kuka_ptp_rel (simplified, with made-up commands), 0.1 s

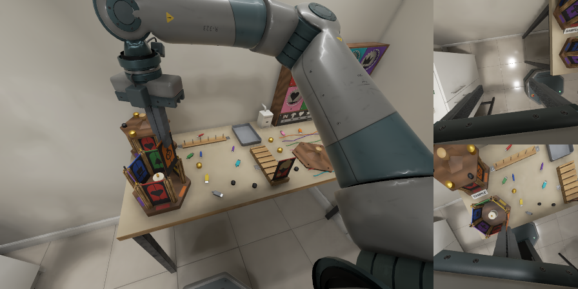R joints 112 14 -83 106 -66 96 -55, 465 26 262, 0 0 -100, -50 -87 0, 1. L joints -7 118 19 101 119 -94 18, 458 536 295, 0 0 -100, 0 -100 0, 128. Torso joints 595. Base. Head -16 42. Camera 135 -21 527, 71 -21 -67, -27 -96 0

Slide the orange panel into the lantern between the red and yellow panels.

R: PTP_REL {A1 -0.11, A2 0.02, A3 -0.04, A4 0.13, A5 -0.12, A6 -0.07, A7 0.08}
R: GRIP(0.0)
